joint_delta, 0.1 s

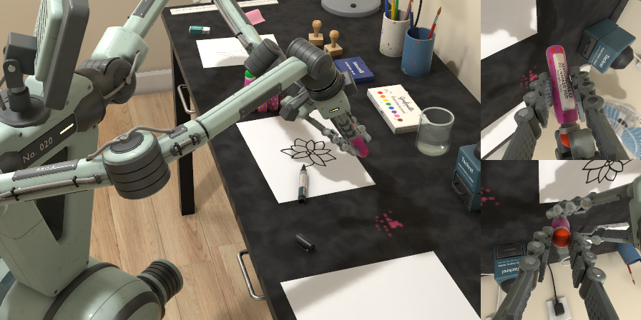R joints 108 -20 -83 49 -73 67 -148, 538 366 164, 11 55 -83, -64 67 37, 22. L joints 19 114 -21 133 53 -40 28, 540 405 105, 81 10 -57, 30 77 56, 24. Torso joints 178. Camera 1012 -818 1017, -41 69 -60, 86 52 0

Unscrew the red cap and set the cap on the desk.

R507504493502513498444478 L498499502500500499500476
